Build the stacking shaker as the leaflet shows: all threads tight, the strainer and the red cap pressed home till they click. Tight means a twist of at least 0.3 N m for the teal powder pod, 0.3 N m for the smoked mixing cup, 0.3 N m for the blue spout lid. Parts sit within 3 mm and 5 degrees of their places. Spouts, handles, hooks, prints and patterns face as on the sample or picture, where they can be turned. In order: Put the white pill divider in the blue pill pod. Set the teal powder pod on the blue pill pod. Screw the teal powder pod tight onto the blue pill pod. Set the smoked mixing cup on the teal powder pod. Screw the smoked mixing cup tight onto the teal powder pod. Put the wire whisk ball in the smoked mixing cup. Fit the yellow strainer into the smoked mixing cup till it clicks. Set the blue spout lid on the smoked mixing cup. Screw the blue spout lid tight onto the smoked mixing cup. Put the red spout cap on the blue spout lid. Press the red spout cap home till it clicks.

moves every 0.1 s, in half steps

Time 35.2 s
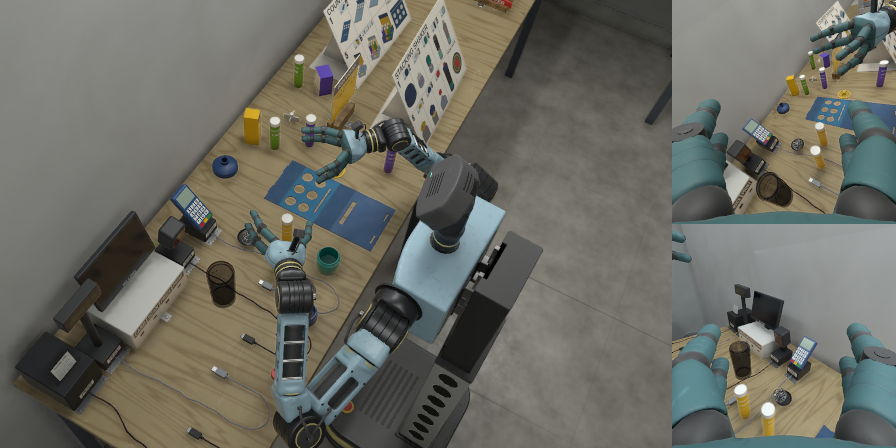C557 R511842527405507470470494595112t519434631i519566631m481566631r481434631e608898560 L492827463483529594593535506112t519566631i519434631m481434631r481566631e508871364

R502498499 L502498499
R502496499 L502496499
R502486499e500488500 L504486499e500486500
R504472501e502474499 L504472501e500474500
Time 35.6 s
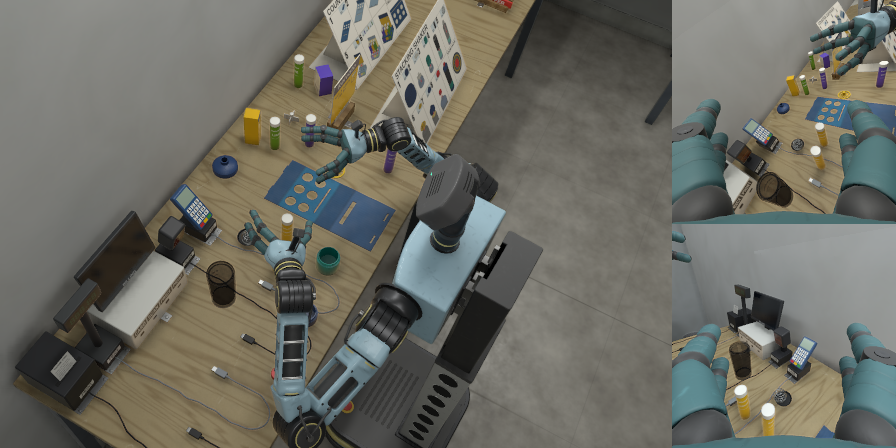C557 R511841527405507470470494595112t519434631i519566631m481566631r481434631e608897560 L492826463483529594593535506112t519566631i519434631m481434631r481566631e508870364

R504456501e502456499 L504456501e500458500
R504442501e498446501 L504442501e499442498
R502430499e491436505 L504430499e497428497
R502428499e491434505 L502428499e497426497
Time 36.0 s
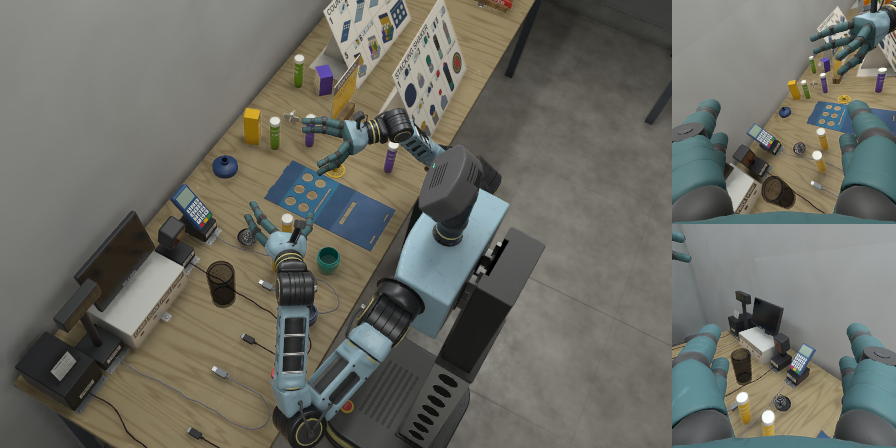C557 R511832527405507470470494595112t519434631i519566631m481566631r481434631e607889560 L492817463483529594593535506112t519566631i519434631m481434631r481566631e508862364

R502434499e495438504 L502434499e499432498
R504440499e498442501 L502440499e499440498
R504444501e502446499 L502446499e500446500
R504444501e500446500 L503444501e500446500
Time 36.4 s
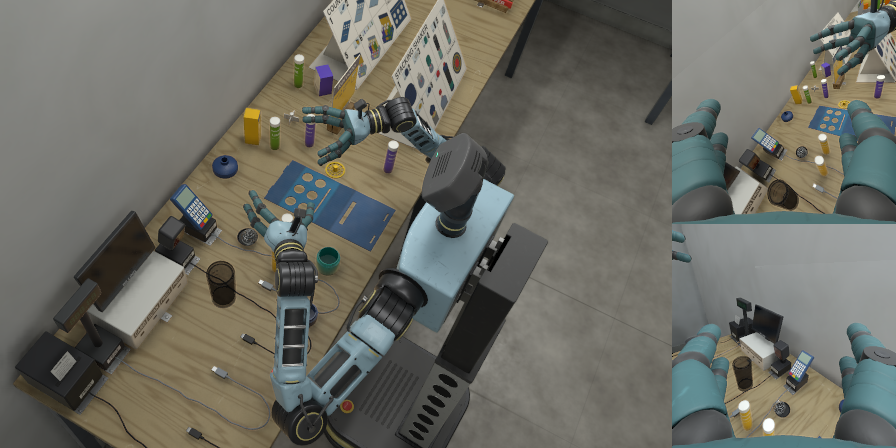C557 R511822527405507470470494595112t519434631i519566631m481566631r481434631e607880561 L492807463483529594593535506112t519566631i519434631m481434631r481566631e507851364

R503444501e500446500 L503444501e500444500
R502444499e500444500 L504444501e500444500
R502444499e502444499 L504444499e500446500
R504444499e502444499 L504444499e500446500
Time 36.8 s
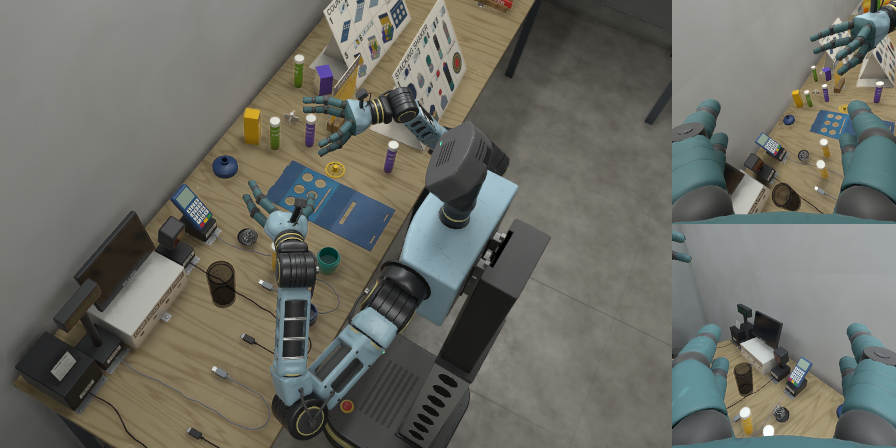C557 R511813527405507470470494595112t519434631i519566631m481566631r481434631e607871561 L492798463483529594593535506112t519566631i519434631m481434631r481566631e507843364

R504444499e501446497 L504444499e500446500
R504444499e499444498 L502444499e500444500
R502444499e501446497 L502444499e500446500
R503452501e507448496 L502450499e503454503
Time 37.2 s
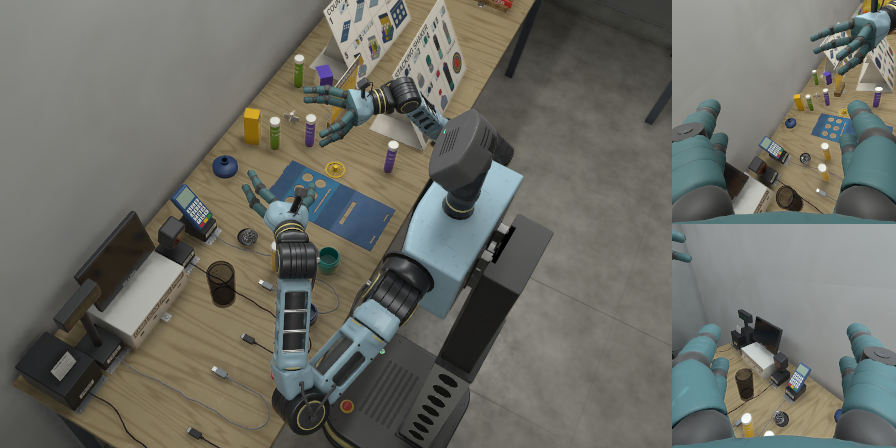C557 R511804527405507470470494595112t519434631i519566631m481566631r481434631e607862561 L492789463483529594593535506112t519566631i519434631m481434631r481566631e508834364

R503464501e511458494 L504462501e503466503
hold
R504490499
hold
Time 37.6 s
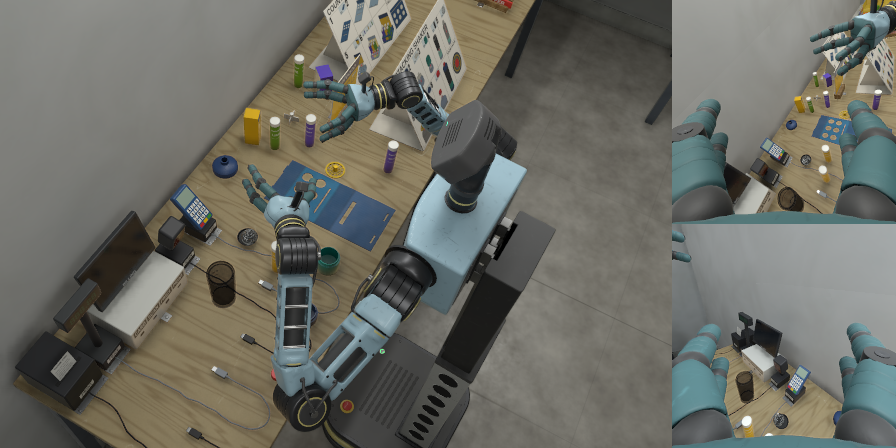C557 R511801527405507470470494595112t519434631i519566631m481566631r481434631e608857560 L492786463483529594593535506112t519566631i519434631m481434631r481566631e508830364

hold
L502498499
hold
hold
B503502501
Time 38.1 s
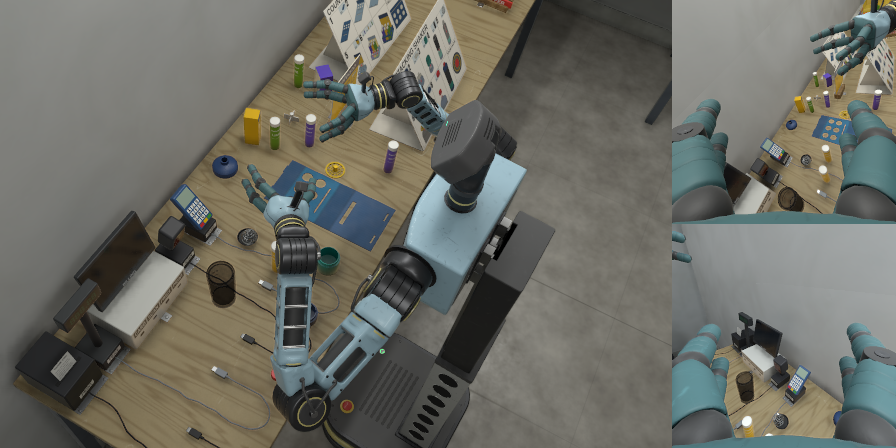C557 R511801527405507470470494595112t519434631i519566631m481566631r481434631e608857560 L492786463483529594593535506112t519566631i519434631m481434631r481566631e508830364

B511509504
B523520507
B535530510
B543536513
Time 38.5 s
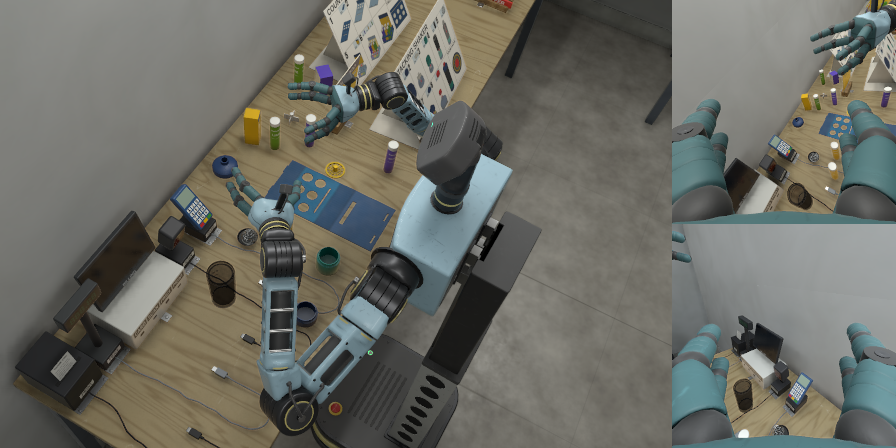C557 R498800524405507468468494594112t519434631i519566631m481566631r481434631e596857559 L481785459480529594593536508112t519566631i519434631m481434631r481566631e499830361

B546539515
B545539514
B540534512
B531526510
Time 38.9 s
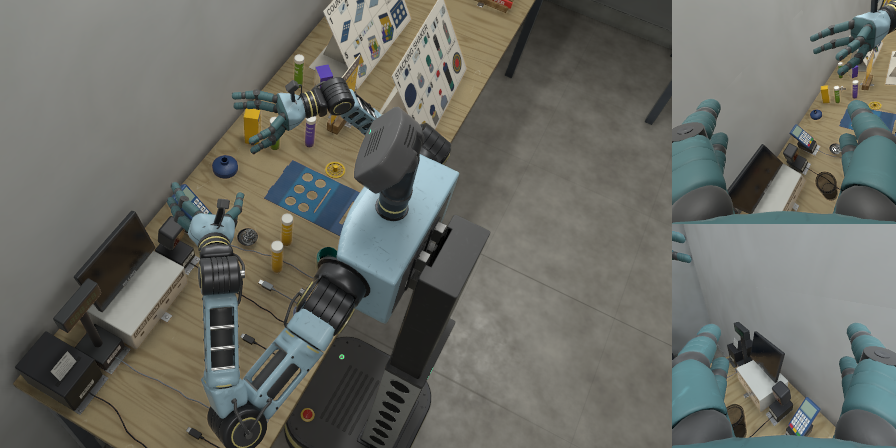C557 R469801515407508465464494593112t519434631i519566631m481566631r481434631e568857555 L454787450477529593593534512112t519566631i519434631m481434631r481566631e479830354

R518496503 B519516507
hold
hold
hold
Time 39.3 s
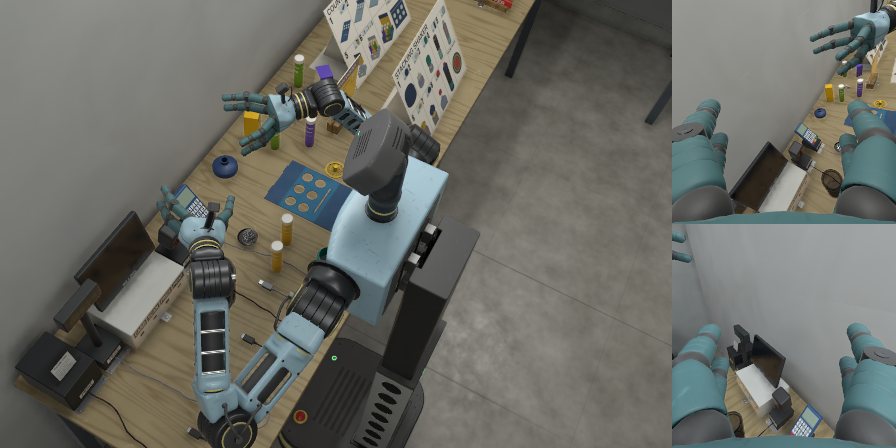C557 R466801514407507464463494593112t519434631i519566631m481566631r481434631e561857554 L452786449476529593593535513112t519566631i519434631m481434631r481566631e474829351

hold
hold
hold
hold
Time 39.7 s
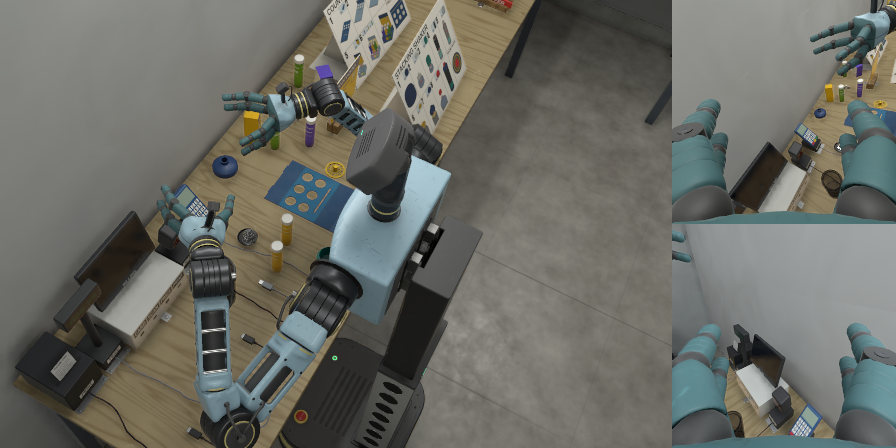C557 R465801515407507464463494593112t519434631i519566631m481566631r481434631e561857554 L451786449477529593593535513112t519566631i519434631m481434631r481566631e474829352

hold
hold
hold
hold
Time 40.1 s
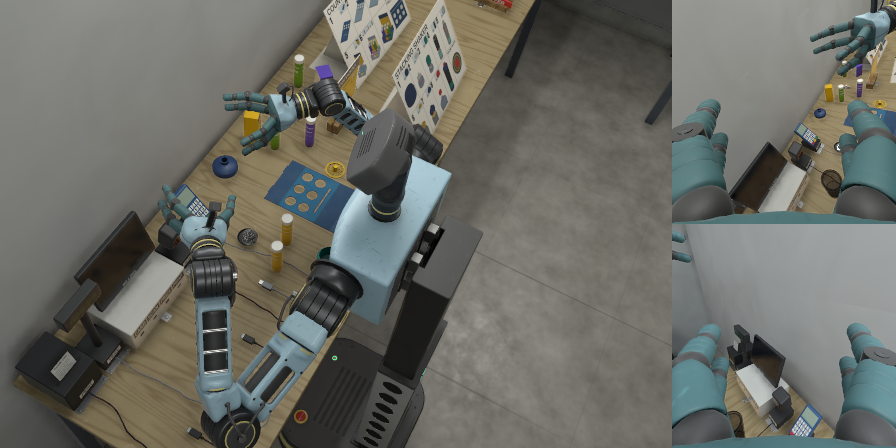C557 R466801514407507464463494593112t519434631i519566631m481566631r481434631e561857554 L452786449476529593593535513112t519566631i519434631m481434631r481566631e474830352

hold
hold
R500498515t500508500i500492500m500492500r500508500
R497494536499502498500t500512500i500488500m500488500r500512500
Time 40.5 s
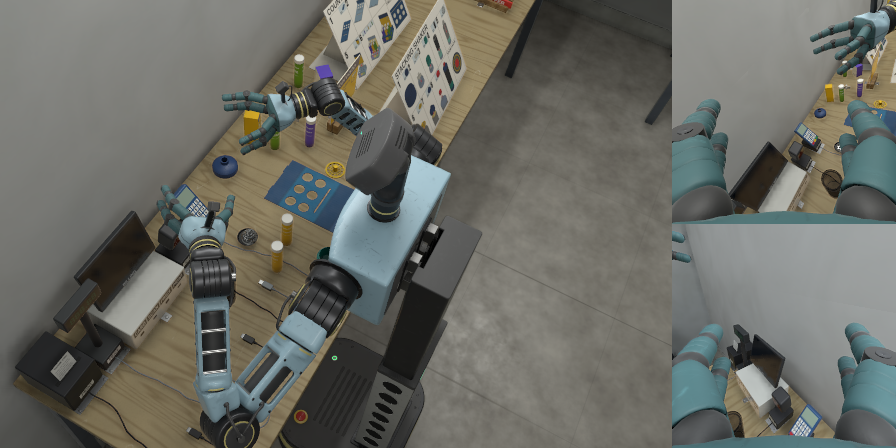C557 R465801515407507464463494593107t519439632i519562632m481562632r481438632e561856554 L451786449476529593593535513112t519566631i519434631m481434631r481566631e474830352

R489492575499504496500t500511500i500489500m500489500r500511500
R484490610496506493500t500511499i500490499m500490499r500510499
R488500634494514487500t500511500i500489500m500489500r500511500
R497514642489526482500t500511500i500489500m500489500r500511500
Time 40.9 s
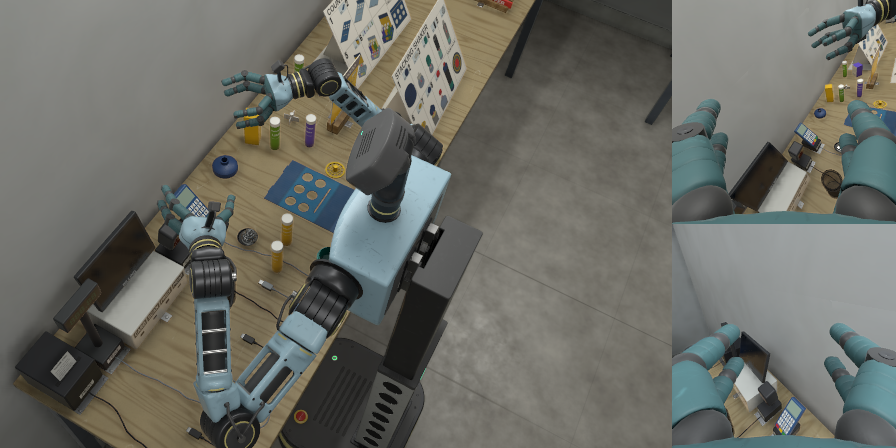C557 R463800532406511467467497594078t519454631i519548631m481548631r481452631e562853557 L451786449476529593593535513112t519566631i519434631m481434631r481566631e474830352

R512532638487540476500t500512500i500488500m500488500r500512500
R525548632484552473500t500512500i500489500m500489500r500511500
R536562625483560469500t500512500i500489500m500489500r500511500
R541572622481568468500t500512500i500489500m500489500r500512500
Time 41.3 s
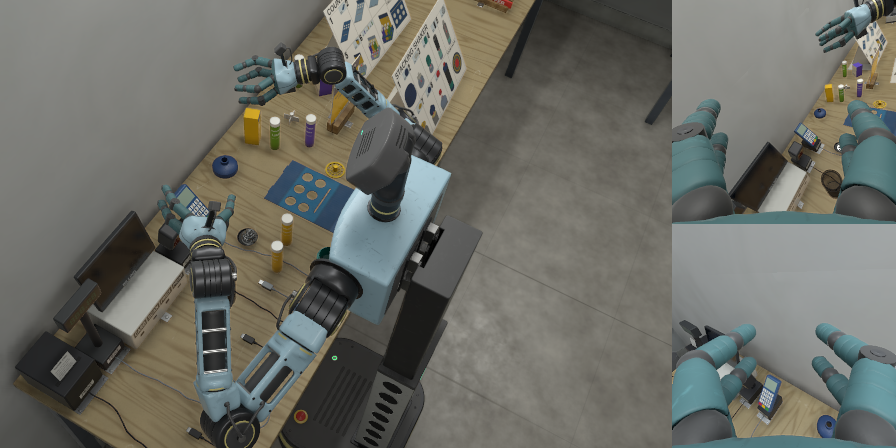C557 R466808554403523492493509599050t519469631i519535631m481535631r481465631e570852559 L452786449476529593593535513112t519566631i519434631m481434631r481566631e474830352

R544582619478574464500t500511500i500488500m500488500r500512500
R548586617477578463500t500505500i500489500m500489500r500511500
R552590615477580461500t500504500i500494500m500494500r500506500
R553592614477582461500i500498499m500498499r500502499
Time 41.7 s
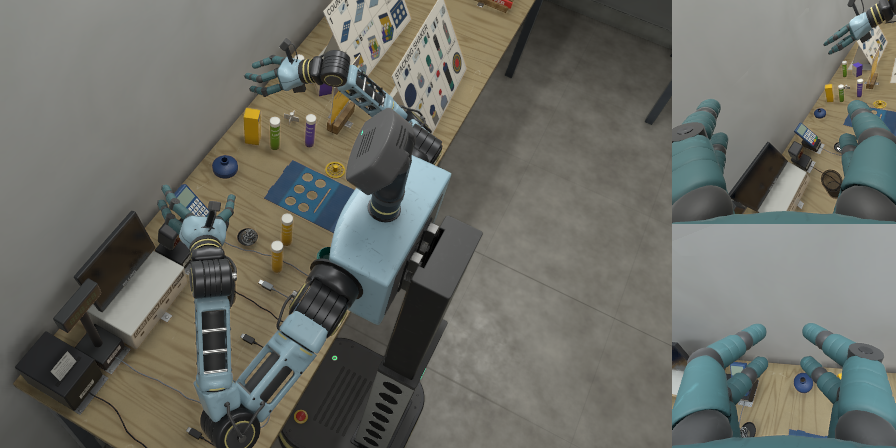C557 R473822573414543525536518592031t519477631i519525632m481525632r481476631e576852559 L452786449476529593593535513112t519566631i519434631m481434631r481566631e474830352

R553594614477582461500t500507498i500491497m500491497r500509497
R553596614477582461500t500501500i500498500m500498500r500502500
R551596613479580462500t500499500
R549598611479576462500
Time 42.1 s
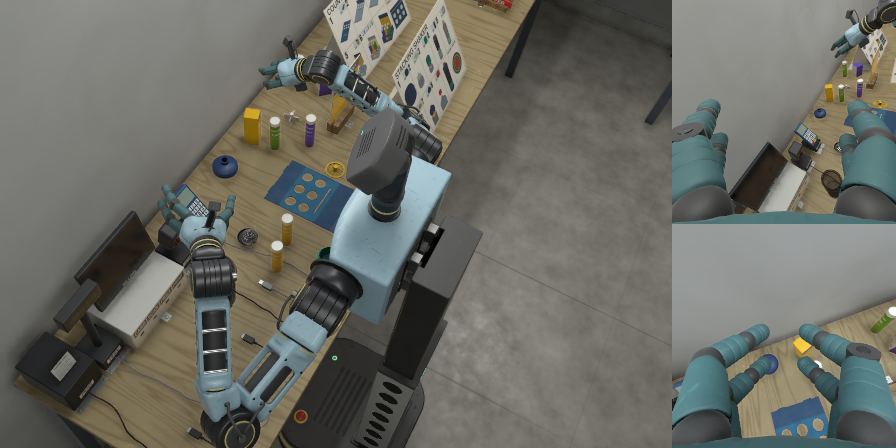C557 R482838592442564550574517565027t519479631i519522631m481522631r481479631e574850560 L452786449476529593593535513112t519566631i519434631m481434631r481566631e474830352

R546602608480570466500
R543608605483564467500e469492506
R539614599484558471500e472496503
R536620594487550475500
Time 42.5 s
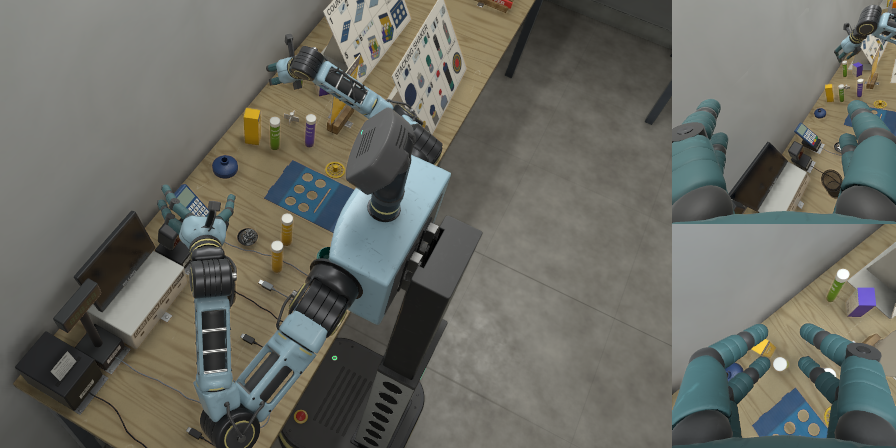C557 R489856610473577557594507535028t519478631i519522631m481522631r481478631e570849561 L452786449476529593593535513112t519566631i519434631m481434631r481566631e474830352

R530626589490540480500
R526634582494530485500
R520642575497520490500
R516650568e488516485
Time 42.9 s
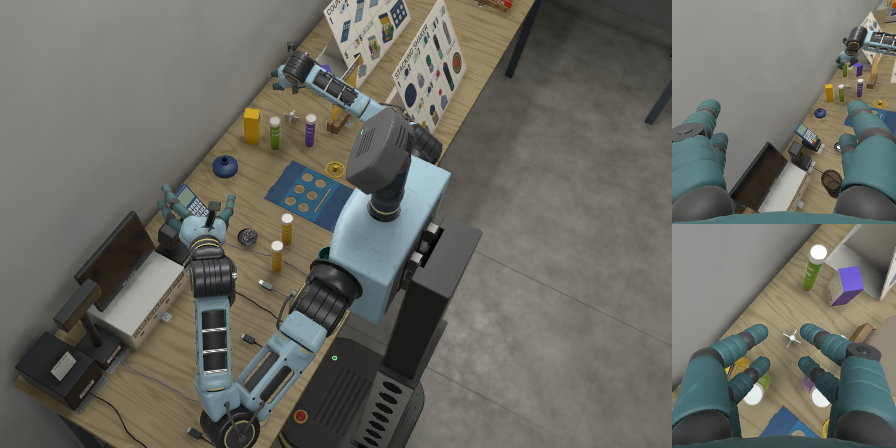C557 R493877623489581557598500519028t519478631i519522631m481522631r481478631e566851560 L452786449476529593593535513112t519566631i519434631m481434631r481566631e474830352

R512648561e486516485
R511640555e480512489
R508612544
R504582530
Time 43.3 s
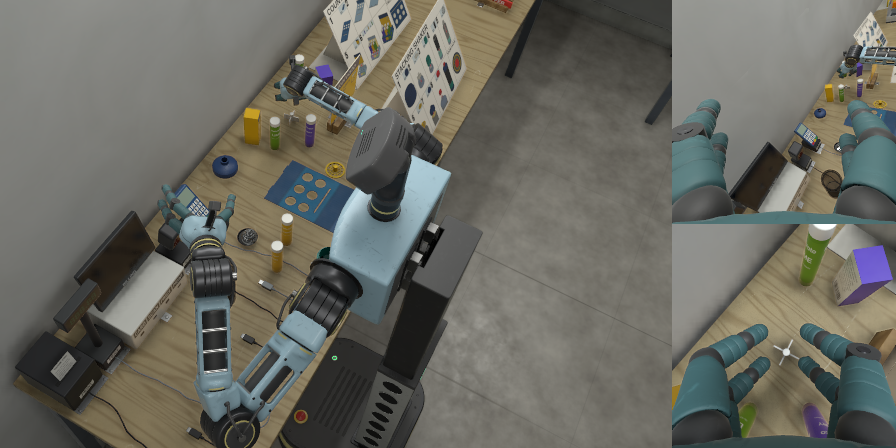C557 R494898632490582557599500517028t519478631i519522631m481522631r481478631e563853558 L452786449476529593593535513112t519566631i519434631m481434631r481566631e474830352

R502548516
hold
hold
hold
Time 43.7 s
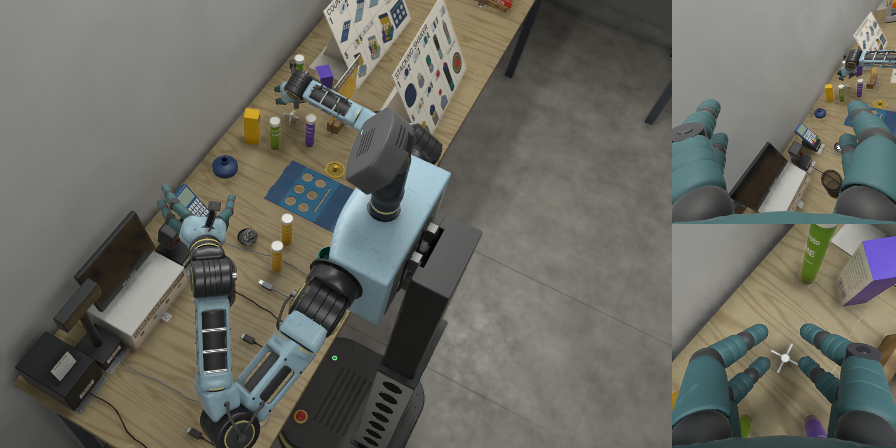C557 R494903634490581558598500517028t519478631i519522631m481522631r481478631e562853557 L452786449476529593593535513112t519566631i519434631m481434631r481566631e474830352

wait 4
R503496497
hold
hold
hold
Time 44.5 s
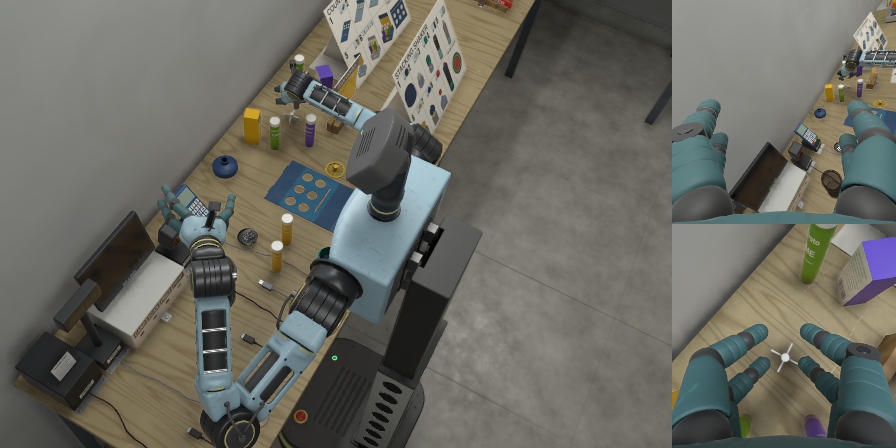C557 R494903634490581558598500518028t519478631i519522631m481522631r481478631e562854557 L452786449476529593593535513112t519566631i519434631m481434631r481566631e474830352

hold
R503512497
R503528495
R503544497
R502550501
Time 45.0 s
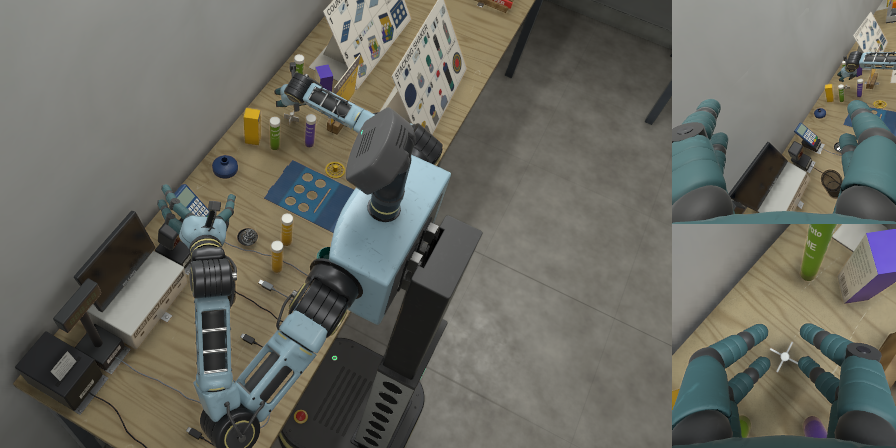C557 R494906633490581558598500518028t519478631i519522631m481522631r481478631e561854556 L452786449476529593593535513112t519566631i519434631m481434631r481566631e474830352

R502554506
R502554506
R500550506
R502542506
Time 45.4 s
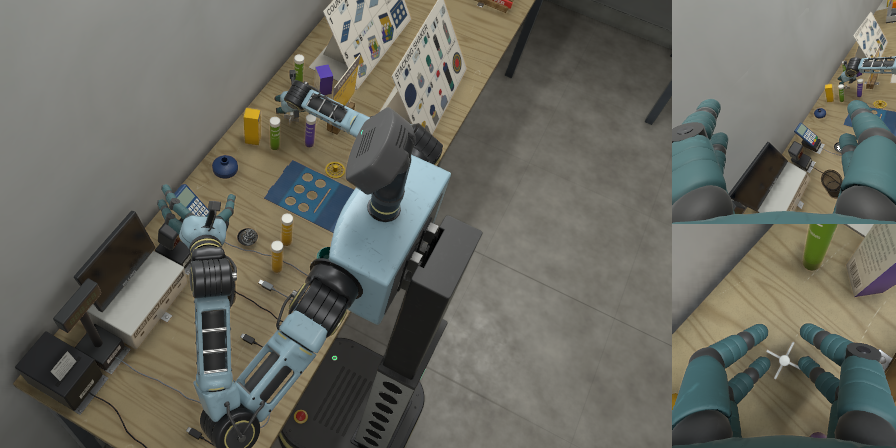C557 R494915635490581557598500518028t519478631i519522631m481522631r481478631e558855555 L452786449476529593593535513112t519566631i519434631m481434631r481566631e474830352

R501528504
hold
hold
hold
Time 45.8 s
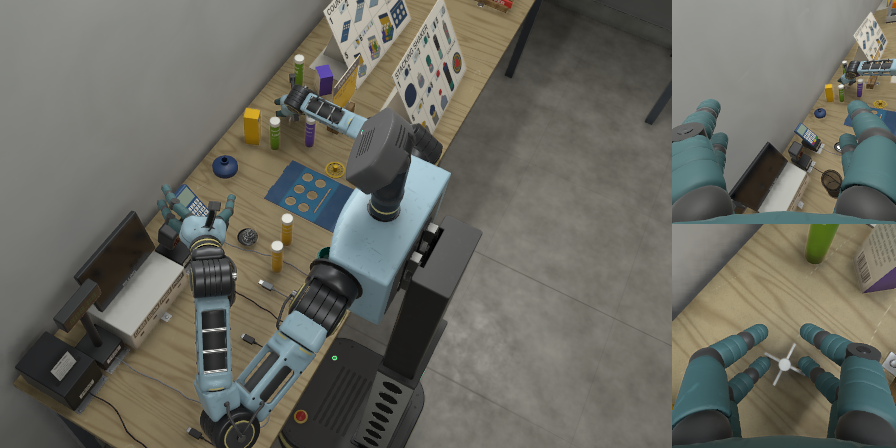C557 R494919635490581558598500518028t519478631i519522631m481522631r481478631e556855554 L452786449476529593593535513112t519566631i519434631m481434631r481566631e474830352

hold
Rt500505500i500494500m500494500r500506500
hold
Rt500505500i500494500m500494500r500506500
Rt500505500i500494500m500494500r500506500
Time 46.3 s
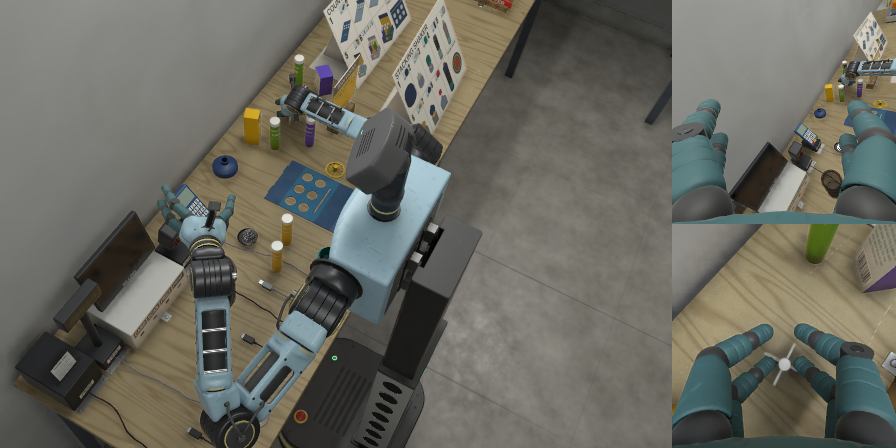C557 R494919635490581558598500518017t519484631i519516631m481516631r481484631e556855554 L452786449476529593593535513112t519566631i519434631m481434631r481566631e474830352

Rt500505500i500494500m500494500r500506500
Rt500505500i500494500m500494500r500506500
Rt500505500i500494500m500499500r500501500
Rt500505500i500494500
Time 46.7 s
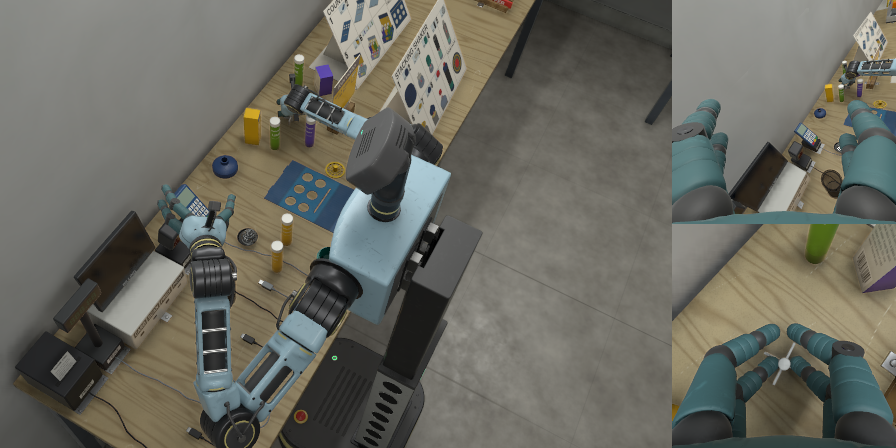C557 R494919635490581558598500518003t519490631i519509631m481514632r481487632e556855554 L452786449476529593593535513112t519566631i519434631m481434631r481566631e474830352

Rt500505500i500494500
Rt500505500
Rt500501499i500497498m500494498r500506498
Rt500501498i500495497m500492497r500507497
hold
Rt500502499i500496498
Rm500494498
hold
R502496499
